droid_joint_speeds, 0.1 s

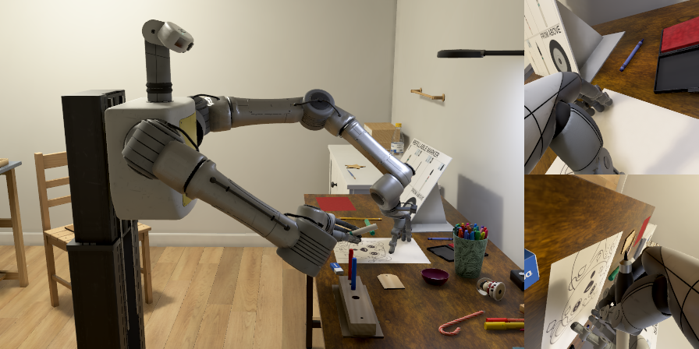R joints 58 17 -91 93 -17 -40 4, 589 207 59, 91 19 -36, -26 95 -16, 0, tips 18 47 133, 25 56 135, 6 52 134, -11 58 131. L joints 90 36 -122 61 -102 60 -65, 741 283 14, 1 3 -100, -52 -86 -3, 104, tips 9 9 133, 25 -112 135, 6 -113 136, -11 -113 131. Torso joints 674. Base. Camera 368 -1306 622, -4 97 -23, 100 4 -1

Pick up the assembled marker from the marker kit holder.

[0.00, 0.00, 0.00, 0.00, 0.00, 0.00, 0.00, 1.00, 0.000, 0.000, 0.000, 0.000, 0.000, 0.000, 0.000, 0.000, 0.000, 0.000, 0.000, 0.000, 0.00, 0.00, 0.00, 0.00, 0.00, 0.00, 0.00, 0.00, 0.000, 0.000, 0.000, 0.000, 0.000, 0.000, 0.000, 0.000, 0.000, 0.000, 0.000, 0.000, 0.000, 0.000, 0.000, 0.00]
